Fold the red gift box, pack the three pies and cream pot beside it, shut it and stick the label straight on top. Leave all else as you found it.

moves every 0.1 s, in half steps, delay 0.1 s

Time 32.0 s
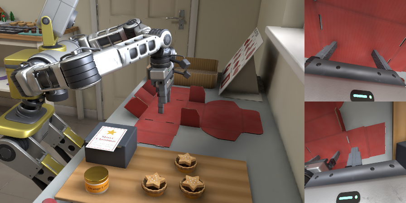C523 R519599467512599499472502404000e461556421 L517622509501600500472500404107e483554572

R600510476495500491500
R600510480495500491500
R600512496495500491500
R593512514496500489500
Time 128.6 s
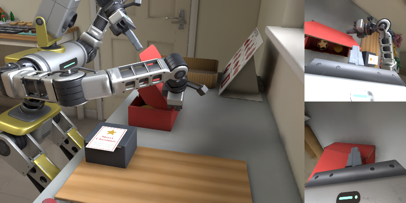C523 R526604468513585552484553417000e451568420 L493555481556571458476466409000e464516576

L500500500
hold
R498500502 L502506500500500498500
R493502503 L506516499499498494500
R493504503 L500526502496496487500
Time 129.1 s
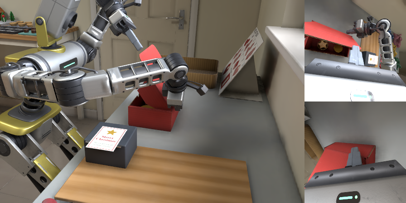C523 R526604468513585552484553417000e450568419 L493556481557571458476466409000e464516576

R496504501 L487532504495492481500e493494495
R496502499 L479540507495492479500e494496489
R496500499500500500500 L485548506496494483500e500498484
L492556503497496490500e515508480
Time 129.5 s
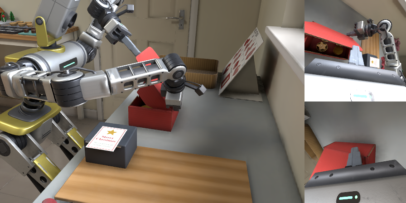C523 R525605469514585551483553417000e450568418 L489561482568560458475465410000e462515574

R496502501 L500564500500496498500e526516475
L510570497503498507500
R496502501 L512566498504502513500
R498502500 L510566497504506515500
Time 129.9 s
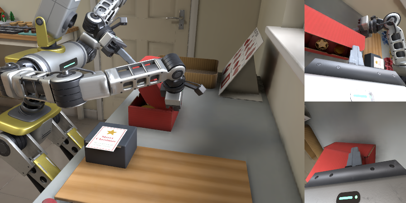C523 R526605469515584551483553417000e450568418 L488573482569559459476466409000e468518571

L508574499504506515500
L504568499508506517500e530522488
L503544496515508522500e523518493
R498496502 L507524493518510527500e524522500
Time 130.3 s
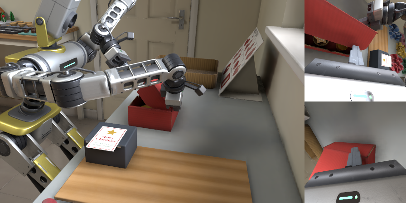C523 R525605468514585551483553417000e450568418 L489586482560569459476467409000e474523569

R500490502 L516520490518510529500e530530500
R494480501500498500500 L517516494518510531500e531530498
R482468501500496500500 L508506497520510531500
R465460503500490500500 L500498500520510531500
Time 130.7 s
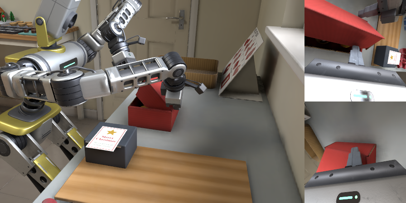C523 R525602468514585551484553417000e449567418 L492590481540585466475474407000e480529569

R453450505500482500500 L494498501518508531500
R457460506500482502500 L496498501515506524500
R477480503500490502500
hold
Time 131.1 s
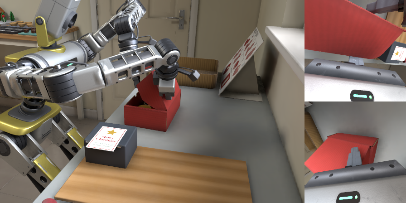C523 R516593469508585552493553415000e446563415 L491590481521595475475481405000e483532566

L500500500
hold
R503496494500500498500 L487498506
R514480476497502495500 L450492521
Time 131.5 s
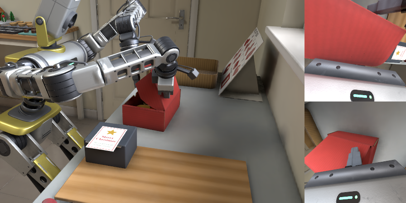C523 R516593469508585552493553415000e446563416 L491590481521595475475481405000e483532567

R516462458496504489500 L429486542498502500500e478476539
R493450450492508485500 L452480566496506501500e483488574
R467446449489510480500 L490480583492510503500e495512604
R452448457487510478500 L519480592490512503500
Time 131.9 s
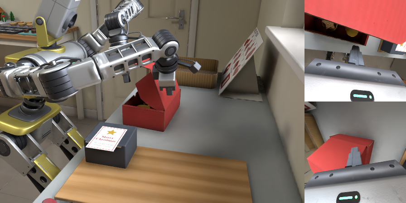C523 R516585460517586548494550413000e440559410 L480586491520594472472479406000e480530581

R450456470489510478500 L535480594490512501500
R451470491491510480500 L543480593492514501500
R458482508492508485500 L549482590492514503500
R476492509495504491500e475488490 L559482583492512503500e477558586
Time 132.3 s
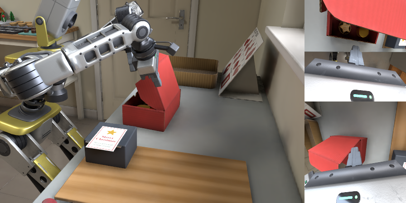C523 R506577456534585539495543410000e427556402 L488582511516592463463471412000e478543606

R493498503 L568482577492512501500e476550567
L575480570492512501500
L580482562492512501500
L584484549492512501500
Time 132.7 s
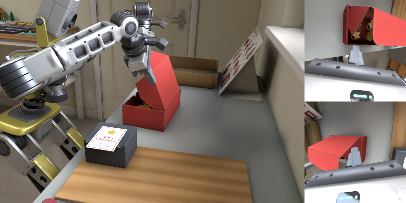C523 R504576457537585538495542409000e426555401 L502578528511589456456464418000e474553617

L585486527492512501500
L584492490492510501500
L575498456494508499500e538484447
L553502439496506499500
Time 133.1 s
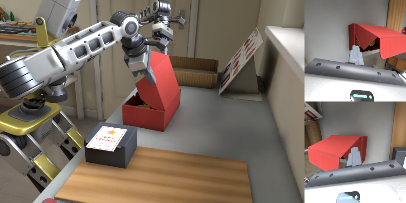C523 R504576457536585538495542409000e426555401 L520576530506586449450459424000e480554612

L529504442
L511502465
L502500488
hold
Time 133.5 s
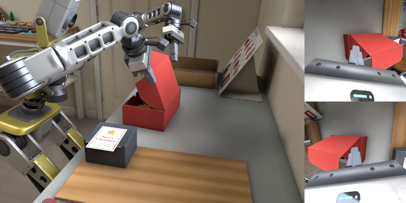C523 R504576457536585538495542410000e426555401 L526576521505585448448458426000e483552605

L500500500
R497502506 L495502495498500500500
R490506525502502500500 L478504487498498502500
R486506538506506501500 L466506481495494503500
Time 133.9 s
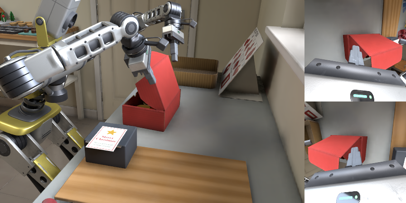C523 R503576458536585538495542410000e426555401 L525576520505585447449457426000e483552606

R491504531510514503500 L474504482495486507500
R496500516513520506500 L485502490494480511500
R497500506513522506500 L494500497494480513500
R495500507512518504500 L492500497494484513500
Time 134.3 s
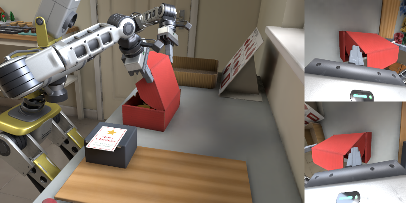C523 R502577463538583540483549414000e425555401 L520577518506583445460452422000e482553608

R492500513510510503500 L486500496495490509500
R486504516507504505500 L477504495497496508500
R475514519505500507500 L467514501499500508500e492500511
R465528521505496509500 L459528506503504510500
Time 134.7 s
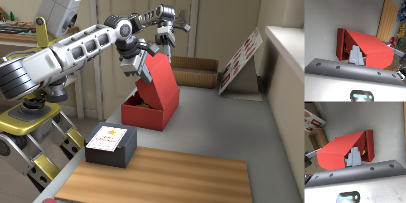C523 R499578465538583541475552418000e424556400 L518578518505582444469448421000e481553610

R454548526506496511500 L448548511502504512500
R450566527504496513500 L444566510504504513500
R456578524502496512500e486524486 L448578509504504511500
R471564518e493516493 L465564503505504509500
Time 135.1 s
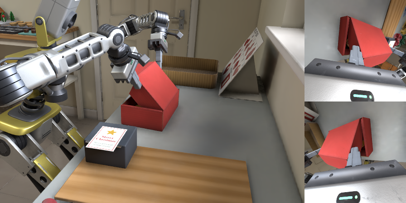C523 R489588468531584543473552419000e420560397 L508588521498584446471448420000e478558615

R497512508 L493512495499504506500
R519462497504496499500 L518462488496504501500
R530444488507494497500 L532444490494504501500
R527452482506492499500 L531452496494506501500e509482481
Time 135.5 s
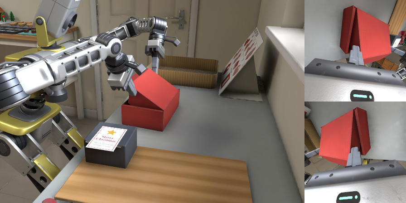C523 R489588468529584545473553419000e421559397 L508588521495584446471447420000e479557614

R516470476506488501500 L525470510495512503500
R501484476506488501500 L518486517497514504500
R498494484504492501500 L508496513
hold
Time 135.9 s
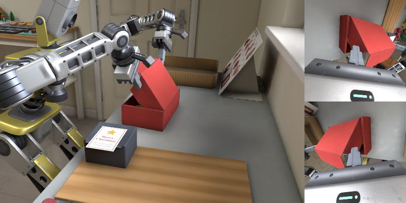C523 R492582463526582551479556420000e421560397 L512583523489582445466444424000e480556612

hold
hold
R522508491498496502500 L489458508512498498500
R543514482497492504500 L474420510525498498500
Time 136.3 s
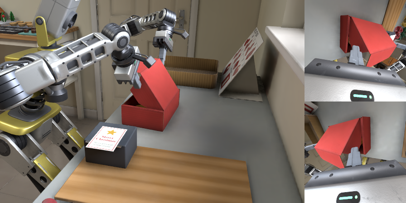C523 R493583462524583551481556419000e422560397 L512579525489584447466447422000e480555612

R550516477499492506500 L458426480527498496500
R550514477499492504500 L448458444525496496500e503434438
R551516485499490504500 L443482421521496495500e505438426
R547516497499490504500 L442494413519498497500e506446418
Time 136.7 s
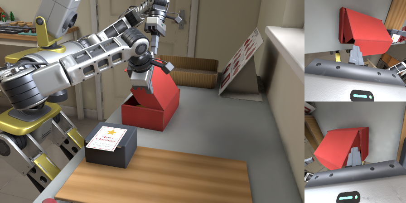C523 R504586458517584552484555418000e431562402 L501568515494593463467463413000e481541599

R542514516497494504500 L444500411516498498500e505452412
R534510527497496504500 L445500409516498498500e500456405
R529510535498496502500 L444500411515498496500e494460402
R523512536500496502500 L450504414512498498500e490468404
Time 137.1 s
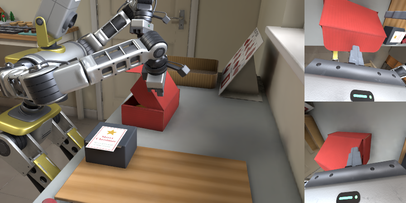C523 R512589463513585552486553416000e440562410 L489568496496597476468476409000e481531579

R511512532 L460512427510500497500e492480418
R499514524500498500500 L474518444506500499500e495490439
R494508513 L489512468
L497504490500500500500
